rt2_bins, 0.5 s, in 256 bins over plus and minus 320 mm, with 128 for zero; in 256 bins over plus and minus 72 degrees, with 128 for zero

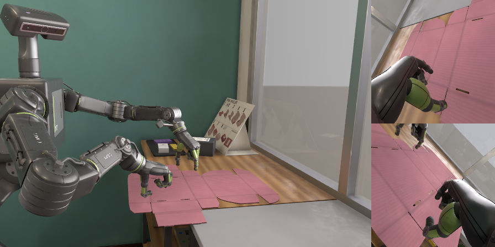R 421 -148 49, 21 10 -97, 89 40 24, 27, tips 17 18 107, 16 76 108, 6 44 74, -10 40 67, -21 39 59. L 570 116 51, -4 3 -100, -68 73 5, 49, tips 17 -4 125, 15 -91 126, 6 -44 74, -10 -40 66, -21 -39 59. Base. Camera 303 -1099 444, 20 96 -17, 98 -20 2

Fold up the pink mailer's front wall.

0 96 170 123 140 100 127 182 128 128 128 128 128 128 128 128 128 128 128 128 128 128 128 138 91 121 127 125 75 124 127 128 128 128 128 128 128 128 128 128 128 128 128 128 128 128 128 128
